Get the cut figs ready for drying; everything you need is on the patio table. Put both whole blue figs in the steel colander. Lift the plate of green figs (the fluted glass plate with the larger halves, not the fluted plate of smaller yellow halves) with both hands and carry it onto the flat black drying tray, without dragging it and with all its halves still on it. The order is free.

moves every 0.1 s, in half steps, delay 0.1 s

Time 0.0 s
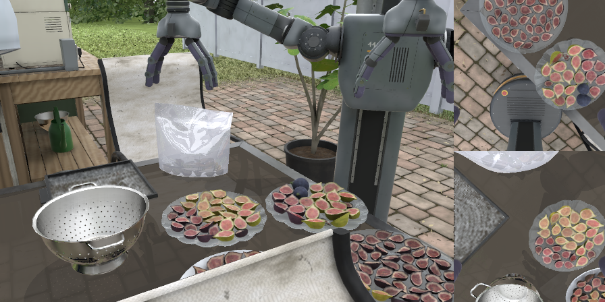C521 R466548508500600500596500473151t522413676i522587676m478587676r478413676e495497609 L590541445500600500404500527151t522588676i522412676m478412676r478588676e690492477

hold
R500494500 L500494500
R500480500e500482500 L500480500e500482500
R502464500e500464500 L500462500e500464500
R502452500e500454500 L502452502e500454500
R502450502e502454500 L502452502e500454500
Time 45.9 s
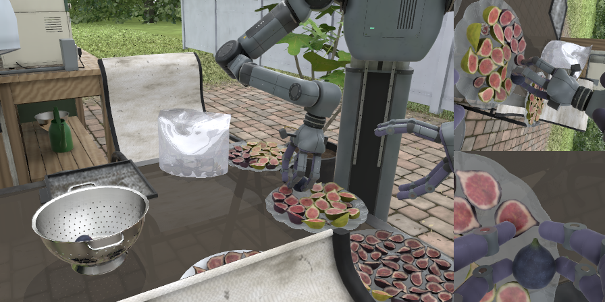C521 R548623503476597495479499598022t522478673i522519672m478536676r478474674e503546593 L598587458420543542463410520145t522582676i522418676m478418676r478582676e733527490

hold
hold
hold
hold
hold
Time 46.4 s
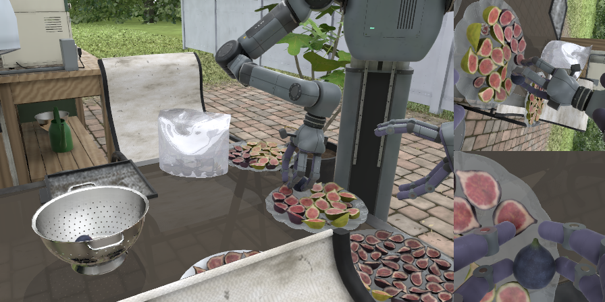C521 R547623503476597495479499598021t522478673i522518673m478536676r478474674e503546593 L598587458420543542463410520145t522582676i522418676m478418676r478582676e733527490

R500498496498500500500
hold
hold
hold
hold
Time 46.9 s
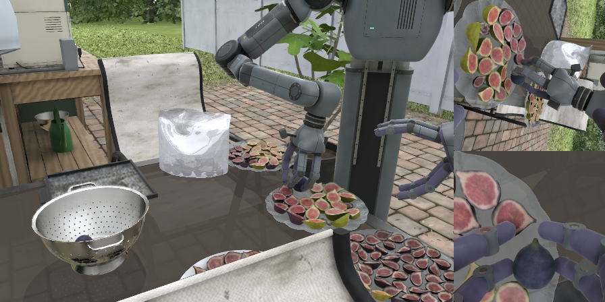C521 R547623503476597495479500598021t522478673i522518673m478535676r478475674e503546593 L598587458420543542463410520145t522582676i522418676m478418676r478582676e733527490

hold
hold
hold
hold
hold
R500500500
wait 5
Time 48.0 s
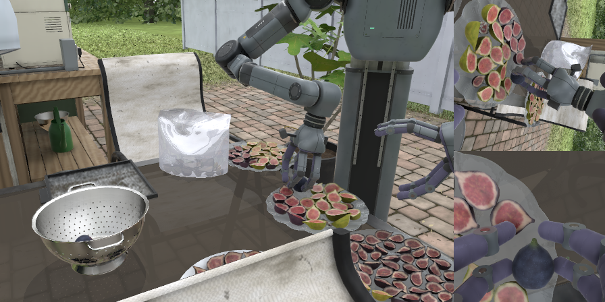C521 R547623503476597495479500598021t522478673i522518673m478534676r478474674e503546593 L598587458420543542463410520145t522582676i522418676m478418676r478582676e733527490

hold
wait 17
R500494500
R500486500
R500476500
R500468500
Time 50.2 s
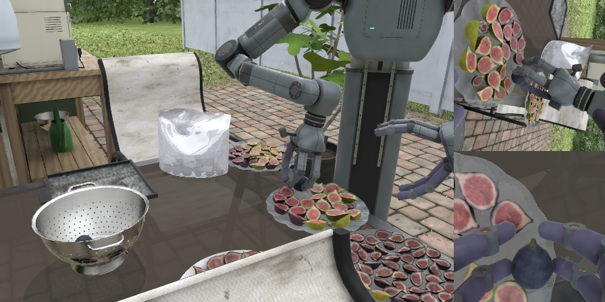C521 R547621503476597494479500598021t522478673i522518673m478533676r478473674e503545593 L598587458420543542463410520145t522582676i522418676m478418676r478582676e733527490

R500458500
R500450500
R500450500
R500458500
R500470502e500498500
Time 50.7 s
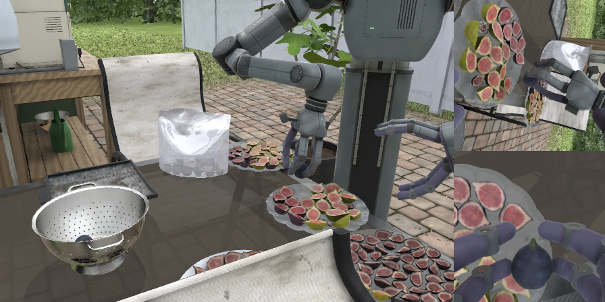C521 R548610503476597494479501598021t522478673i522518673m478533676r478473674e501542592 L598587458420543542463410520145t522582676i522418676m478418676r478582676e733527490

R500480500
R500490500
hold
R500500500
hold
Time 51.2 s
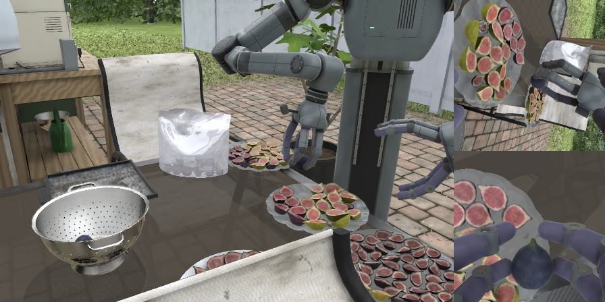C521 R548605503476597495479500598021t522478673i522518673m478533676r478473674e500542592 L598587458420543542463410520145t522582676i522418676m478418676r478582676e733527490

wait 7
R492496495500498500500
R481492490498494502500
R462484480497488506500
R445478470495484508500
R430472460495478509500
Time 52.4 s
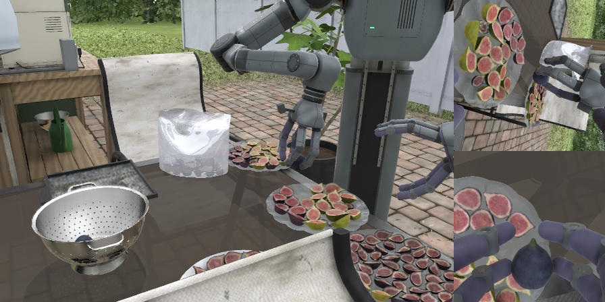C521 R543604501474596492474501597021t522478673i522518673m478533676r478473674e499539592 L598587458420543542463410520145t522582676i522418676m478418676r478582676e733527490

R421470455495476511500
R417468452493474511500
R415466452493474511500
R415466452493474511500
R415468450491476511500
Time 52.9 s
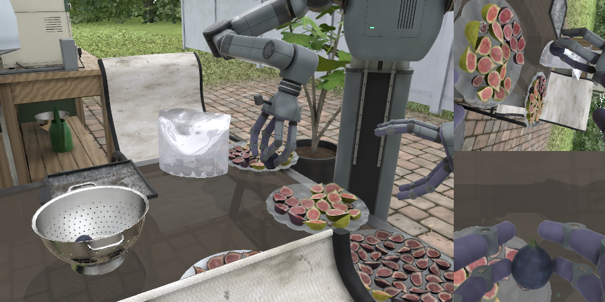C521 R522595488468593481453502588021t522478673i522518673m478533676r478473674e492526594 L598587458420543542463410520145t522582676i522418676m478418676r478582676e733527490

R415470452493478511500
R415472452495478509500
R413476450495480508500
R413480450495482508500
R411484450495486506500
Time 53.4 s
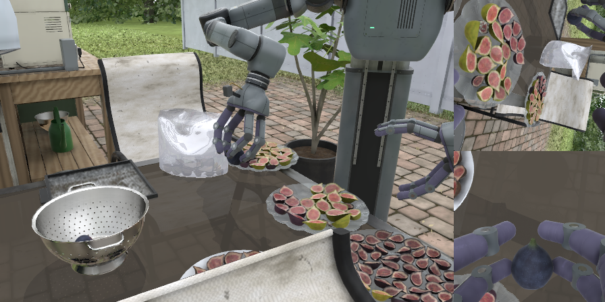C521 R498587474465588469435501576021t522478673i522518673m478533676r478473674e489517595 L598587458420543542463410520145t522582676i522418676m478418676r478582676e733527490

R413486450498488504500
R411490448498492502500
R411494448500494502500e510534469
R411498448500496500500e513538459
R411500448502498498500
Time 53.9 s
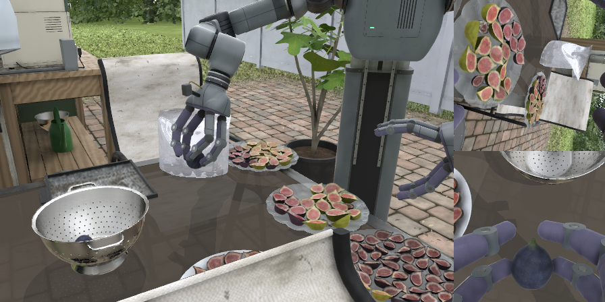C521 R473584460466587464428500569021t522478673i522518673m478533676r478473674e490521590 L598587458420543542463410520145t522582676i522418676m478418676r478582676e733527490

R411500448
R411502448502500498500
R411504448502500498500
R413504448502500498500
R423502453
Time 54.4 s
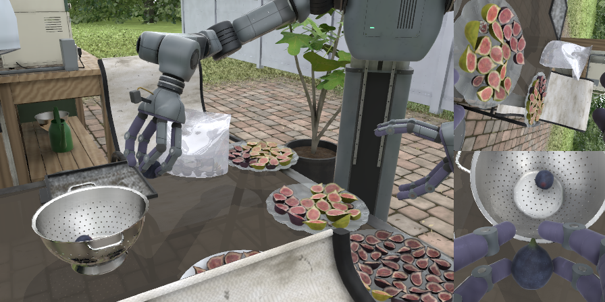C521 R448585446469589466427500568021t522478673i522518673m478533676r478473674e494528572 L598587458420543542462410520145t522582676i522418676m478418676r478582676e733527490

R436500461502502500500
R457500473
R476500483
R489500495500500502500
hold
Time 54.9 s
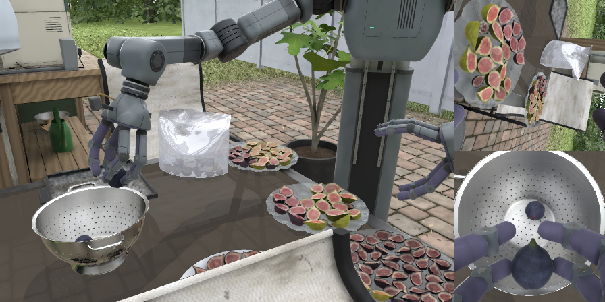C521 R433585437470590468427500568021t522478673i522518673m478533676r478473674e498526555 L598587458420543542463410520145t522582676i522418676m478418676r478582676e733527490

hold
hold
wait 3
R502498500
hold
hold
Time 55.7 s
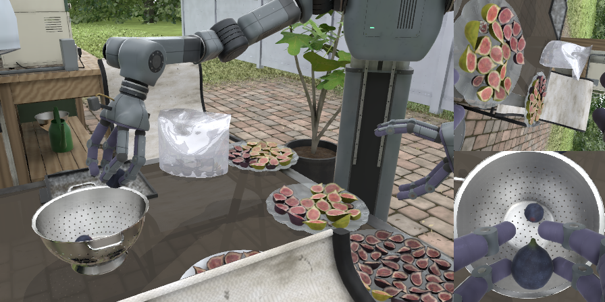C521 R433585437470590468427500568021t522478673i522518673m478533676r478473674e498526555 L598587458420543542463410520145t522582676i522418676m478418676r478582676e733527490

hold
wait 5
R500508500
R498520498
R496538496
R493550493
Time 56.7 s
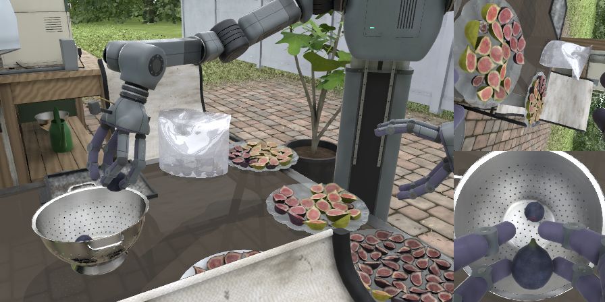C521 R433588437470590468427500568021t522478673i522518673m478533676r478473674e498526554 L598587458420543542463410520145t522582676i522418676m478418676r478582676e733527490

R493562493
R493564491
R493556493
R495544493
R496536496
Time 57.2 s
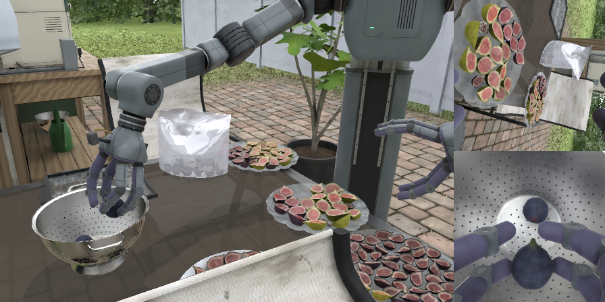C521 R431603435470590468427500568021t522478673i522518673m478533676r478473674e503528547 L598587458420543542463410520145t522582676i522418676m478418676r478582676e733527490

R496530498
R498524498
R498520498
hold
R500502500
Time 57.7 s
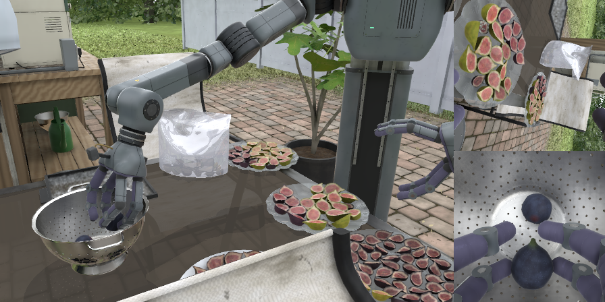C521 R430612434470590468427500568021t522478673i522518673m478533676r478473674e506528542 L598587458420543542463410520145t522582676i522418676m478418676r478582676e733527490

hold
hold
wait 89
R500506500
R500512500
R500514500
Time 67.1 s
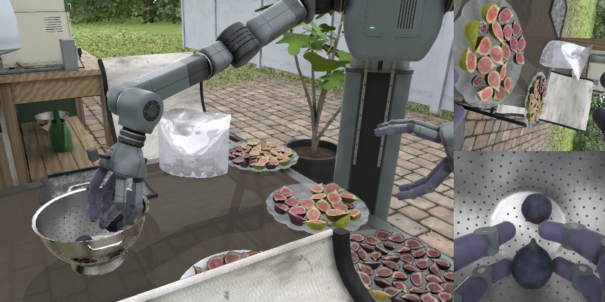C521 R430612434470590468427500568021t522478673i522518673m478533676r478473674e506528542 L598587458420543542463410520145t522582676i522418676m478418676r478582676e733527490

R500512500
hold
hold
hold
hold
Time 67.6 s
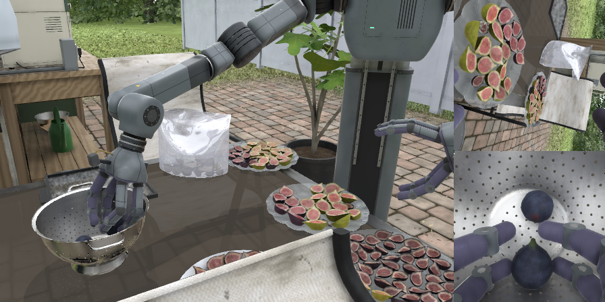C521 R430615434470590468427500568021t522478673i522518673m478533676r478473675e507528540 L598587458420543542463410520145t522582676i522418676m478418676r478582676e733527490

Rt500498501i500502501m500491498r500506499
Rt500479507i500521507m500509504r500487505
Rt500455507i500545507m500538504r500463505
Rt500445501i500563501m500551500r500444500
Rt500458496i500550496m500545495r500453496
Rt500478495i500528495m500537490r500467493
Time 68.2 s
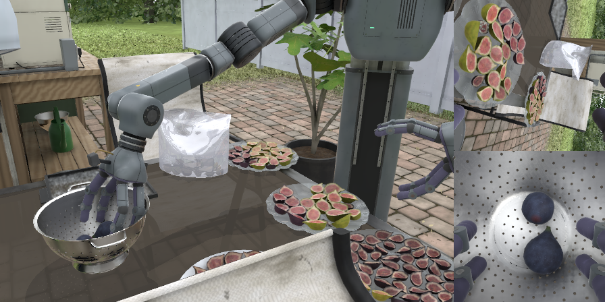C521 R430614433469590468427500568124t522427679i522570680m478566680r478435680e507528540 L598587458420543542463410520145t522582676i522418676m478418676r478582676e733527490

Rt500491498m500534489r500472492
Rt500496499m500534488r500470491
Rm500532487r500468489
Rm500531486r500466487
Rt500501500m500530485r500464485
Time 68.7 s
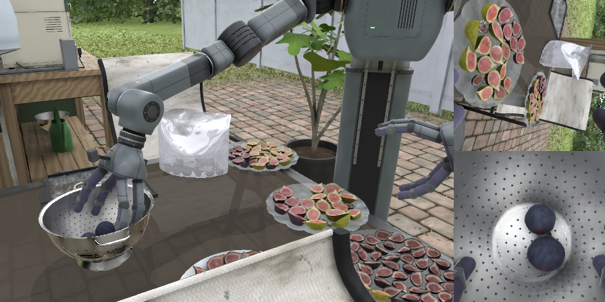C521 R430612433469589467427499568151t522412676i522587676m478582679r478427681e507527540 L598587458420542542463409520145t522582676i522418676m478418676r478582676e733527490

Rt500501500m500530485r500462483
Rm500530484r500460482
R501520506m500531484r500458480
Rm500532483r500456479
R504518504m500534482r500455477
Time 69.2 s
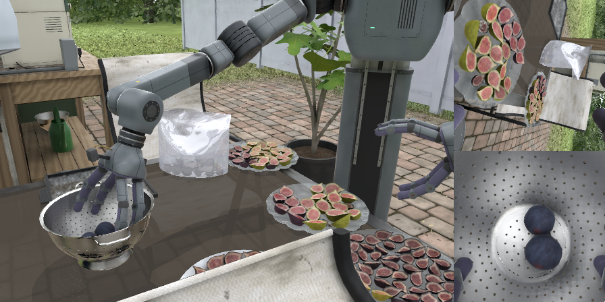C521 R429612433469589467427500568151t522413676i522587676m478582678r478424680e506527541 L598587458420543542463409520145t522582676i522418676m478418676r478582676e733527490

R504516504m500535481r500455476
R504508504t500499500m500537480r500456475
R506492505m500538480r500457474
R505464507m500539479r500457474e486512533
R507438509m500539478
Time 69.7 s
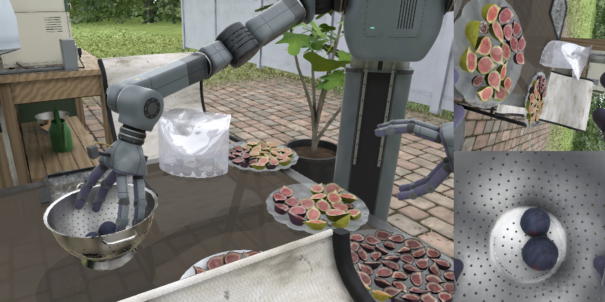C521 R430611434470590468427500568151t522412676i522587676m478582678r478415677e505528543 L598587458420543542463410520145t522582676i522418676m478418676r478582676e733527490

R507422513m500534479
R507410509m500530482r500475482
R509408509m500524485r500480486
R509412509500500498500m500487508r500516510
R507414513500504498500m500472517r500530519
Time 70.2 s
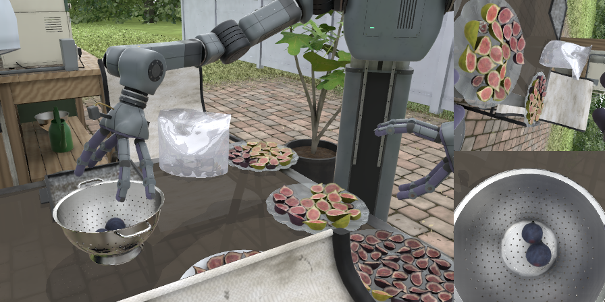C521 R432588437469589467427500568151t522412676i522587676m478619658r478378656e499527553 L598587458420543542463409520145t522582676i522418676m478418676r478582676e733527490

R504426519500510496500m500472515r500530517
R499454526501520492500m500483508r500518509
R494482532499530490500
R492498535499534490500
R490504537499534490500e499506512
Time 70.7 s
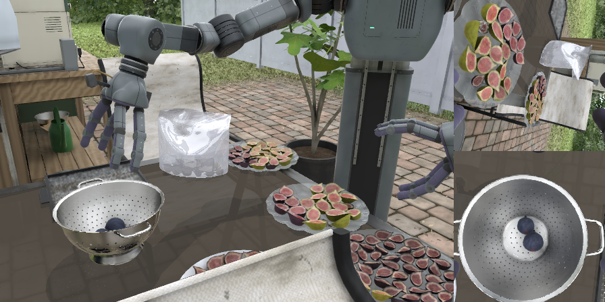C521 R432575443469591472440504580151t522412676i522587676m478588675r478411675e495523558 L598587458420543542463409520145t522582676i522418676m478418676r478582676e733527490

R492506537499534490500
R492506535499534490500
R490506535501534490500
R490506537501534490500
R492506537499534490500
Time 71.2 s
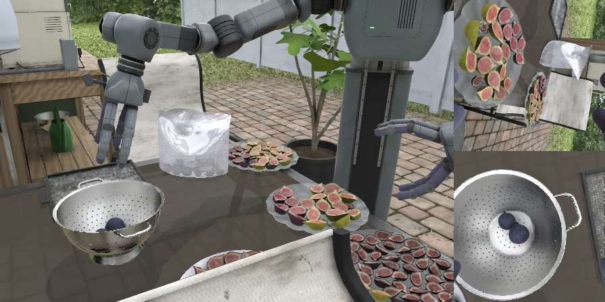C521 R430576454470594481470509595151t522412676i522587676m478588676r478412676e494523562 L598587458420543542463410520145t522582676i522418676m478418676r478582676e733527490

R492506537499534490500
R492504535499534490500
R490504535499534490500
R490506537501534490500
R488508537501534490500
